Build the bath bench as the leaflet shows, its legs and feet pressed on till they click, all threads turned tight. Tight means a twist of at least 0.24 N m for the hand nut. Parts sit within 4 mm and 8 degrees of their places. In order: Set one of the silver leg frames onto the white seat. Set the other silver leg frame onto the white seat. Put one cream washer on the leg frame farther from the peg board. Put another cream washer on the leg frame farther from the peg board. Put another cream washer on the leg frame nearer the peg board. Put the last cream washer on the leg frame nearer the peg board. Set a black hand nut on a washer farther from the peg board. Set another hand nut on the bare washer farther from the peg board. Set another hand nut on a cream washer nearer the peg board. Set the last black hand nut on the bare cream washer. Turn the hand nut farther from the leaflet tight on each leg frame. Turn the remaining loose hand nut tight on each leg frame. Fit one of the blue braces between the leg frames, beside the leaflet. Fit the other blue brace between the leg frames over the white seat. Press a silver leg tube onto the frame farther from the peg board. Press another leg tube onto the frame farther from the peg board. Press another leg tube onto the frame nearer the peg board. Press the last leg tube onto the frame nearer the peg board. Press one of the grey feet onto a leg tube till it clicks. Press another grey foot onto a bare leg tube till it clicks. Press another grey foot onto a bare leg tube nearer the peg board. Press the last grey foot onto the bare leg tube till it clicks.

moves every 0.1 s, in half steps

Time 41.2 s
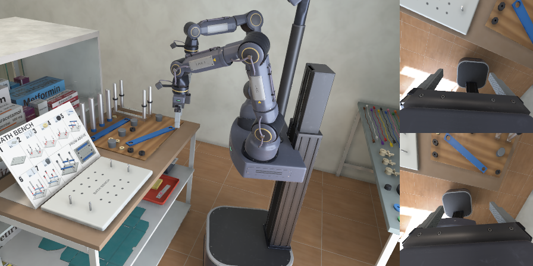C528 R496629638500600500504500600110e568559666 L487651560500600500504500600110e549560524

R502498500 L502498500
B501499504
B504497514
B508493528
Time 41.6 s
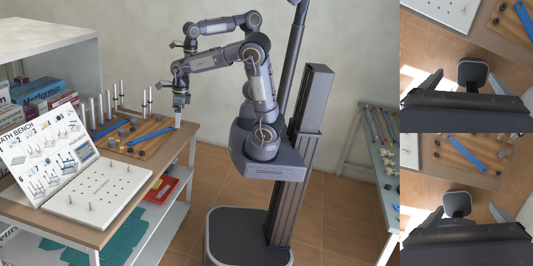C528 R494629636500600500502500600110e566559666 L487651559500600500501500600110e550560524

R500500500 L500500500 B513490543
B517487556
B520485565
B522483573
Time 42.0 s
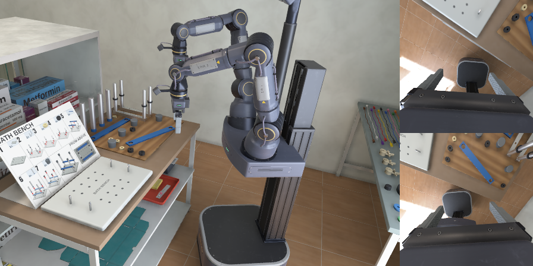C528 R480629625500600500485500599110e549559666 L486651547500600500485500599110e553560523

B523482577
B523482577
B523483575
B522484573
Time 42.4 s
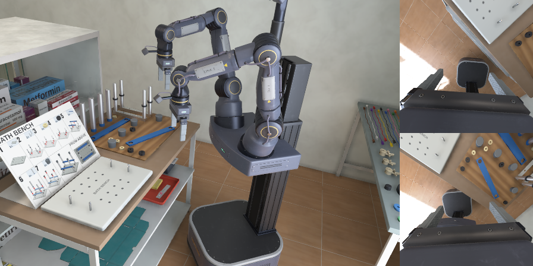C528 R465629606500600500464500593110e523559661 L489651531500600500463500593110e559560523

B519486563
B516488552
B512490541
B507494527
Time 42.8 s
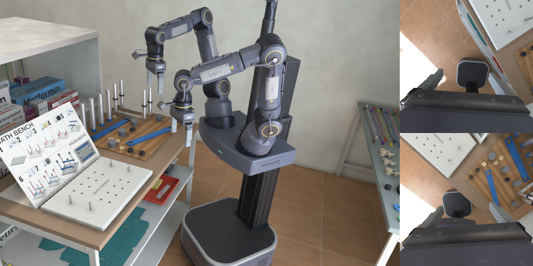C528 R458629592500600500451500587110e506559654 L492651521500600500451500587110e563560523

B503497512
hold
hold
hold
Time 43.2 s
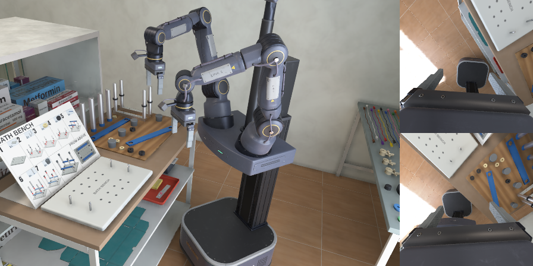C528 R458629591500600500450500587110e504559653 L492651521500600500450500586110e564560524

hold
R487514534500502500460 L532492484500494500500
R473528569500504500460 L564484465500488500500
R464540593500508500460 L588478452500482500500
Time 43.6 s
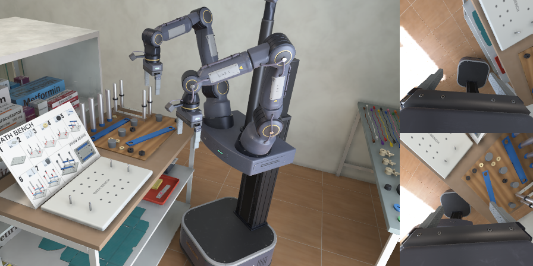C528 R454633599500600500452500587110e505559655 L500649516500600500445500584110e570559523

R461544594500510500500 L591478449500480500500
R456550596500514500500 L594480448500476500500
R455550598502516501460 L594480448500476500500
R458546597501518503464 L594480448500476500500
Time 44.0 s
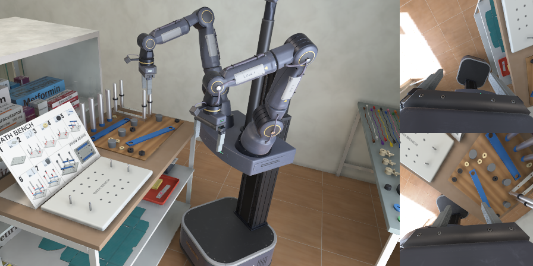C528 R444643619501600500461500592064e507560659 L519645505499600500432499573110e588558524

R459548600501522503500 L597478447499474497500
R460546598500524500500 L594478448499474497500
R459550600500524500500 L596478449499476497500
R460548598500524500500 L590478451500482500500
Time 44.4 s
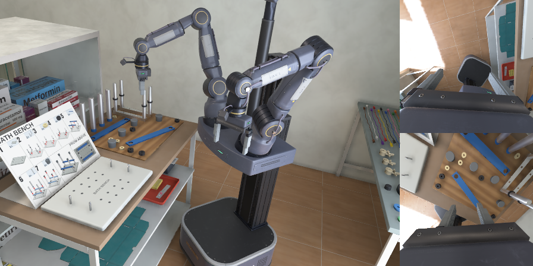C528 R436654640501600500476501597050e504561659 L538641495500600500420500560110e603560529

R464548598502524501500 L580480455500488500500
R463550602501524503500 L553486471
R464552598499522502500
R463552600500522500500 L503498499498498499500
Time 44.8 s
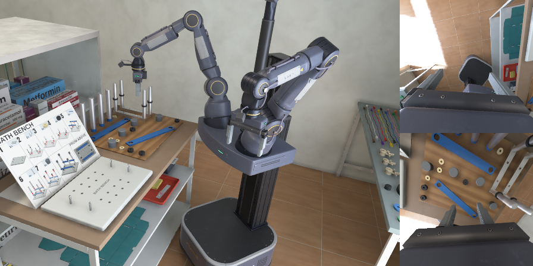C528 R429663657500600499491501600050e496564660 L547638490499600500418499557110e610561532

R465552601502522501500
R466552599502522501500
R468552600502520501500
R467552597499518502500
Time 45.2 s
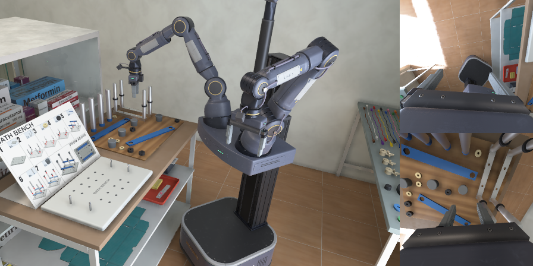C528 R421675681501600500508500600050e484572662 L547638490500600500417500556110e610561532

R469554598499518502500
R469556598502520501500
R470554594502518501500
R471552592501518503500
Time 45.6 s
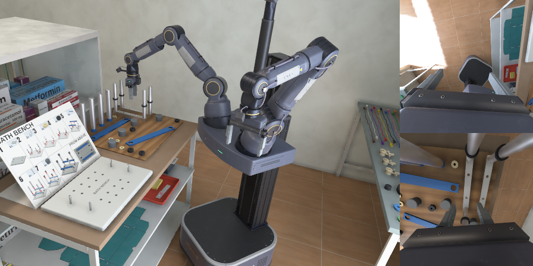C528 R415686698501600500520500598050e473584669 L547638490500600500417500556110e610561532

R474550587499516502500
R476544577500514500500
R481536562502512501500
R486526546501510503500
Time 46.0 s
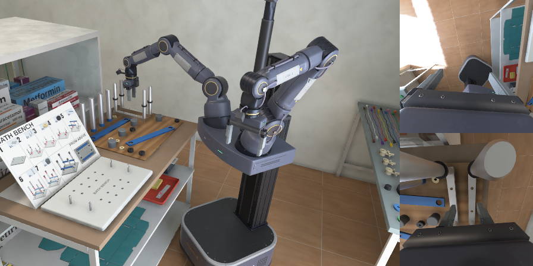C528 R409696715500600500531500595050e466598677 L547638490500600500417500556110e610561532

R492522536501510503500
R494518528500510500500
R495514520500508500500
R497506512
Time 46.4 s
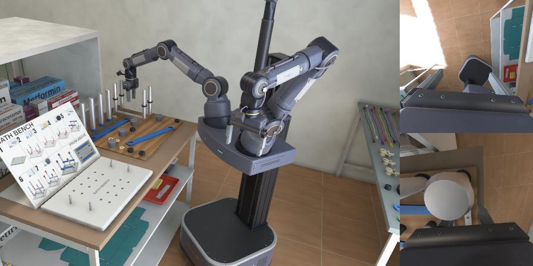C528 R407700721500600499536500593050e464606680 L547638490500600500417500556110e610561532

R500500504502502501500
hold
hold
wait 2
R503496499 L504500500
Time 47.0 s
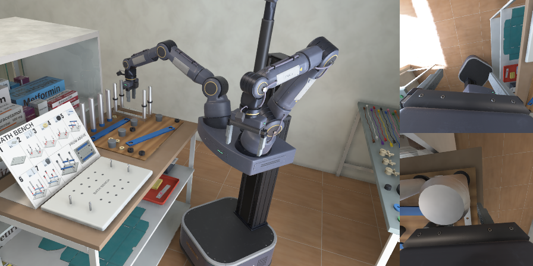C528 R407700721500600500537500593050e464606680 L547638490500600500417500556110e610561532

hold
R503496499 L505498498
R503496499
hold
hold
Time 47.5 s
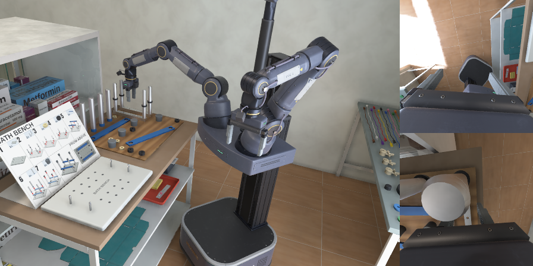C528 R407700721500600500537500593050e464606680 L547638490500600500417500556110e610561533

R504524495
R507550494
R510566493 L502500501
R506562496499498502500
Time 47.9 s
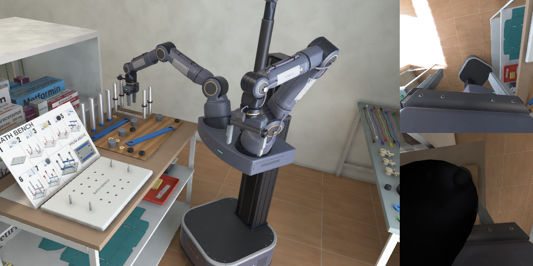C528 R408708720500600500537500593050e463610681 L547638490500600500417500556110e610561533

R506558496
R505550498
R503528499500500500500
hold
